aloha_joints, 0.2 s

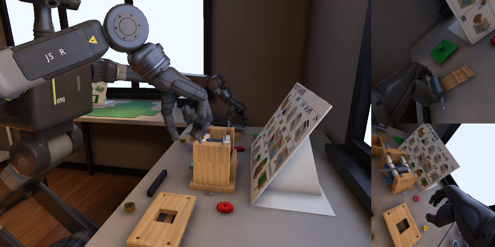R joints 92 53 -67 91 85 -73 5, 574 -250 221, 0 0 -100, 85 53 0, 26, tips 15 26 125, 24 67 125, 6 67 125, -10 40 66, -21 39 59. L joints 78 55 -74 64 73 -50 11, 643 440 43, -1 0 -100, -100 0 1, 28, tips 15 -18 124, 16 -77 125, 7 -44 71, -10 -40 63, -21 -39 57. Torso joints 227. Base. Camera 699 -708 377, -25 93 -28, 97 25 -2
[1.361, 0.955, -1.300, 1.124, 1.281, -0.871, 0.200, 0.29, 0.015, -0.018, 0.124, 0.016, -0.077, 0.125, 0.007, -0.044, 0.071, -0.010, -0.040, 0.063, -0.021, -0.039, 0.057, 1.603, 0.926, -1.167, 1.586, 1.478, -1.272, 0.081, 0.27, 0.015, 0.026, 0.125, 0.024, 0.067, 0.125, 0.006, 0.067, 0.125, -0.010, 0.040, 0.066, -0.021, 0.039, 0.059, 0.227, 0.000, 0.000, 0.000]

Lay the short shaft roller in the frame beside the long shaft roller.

[1.391, 0.967, -1.292, 1.167, 1.265, -0.914, 0.231, 0.13, 0.017, -0.045, 0.117, 0.018, -0.051, 0.119, 0.007, -0.044, 0.069, -0.010, -0.040, 0.061, -0.020, -0.040, 0.055, 1.603, 0.929, -1.166, 1.589, 1.479, -1.272, 0.082, 0.27, 0.015, 0.027, 0.125, 0.024, 0.066, 0.125, 0.006, 0.068, 0.125, -0.010, 0.040, 0.066, -0.022, 0.039, 0.059, 0.227, 0.000, 0.000, 0.000]
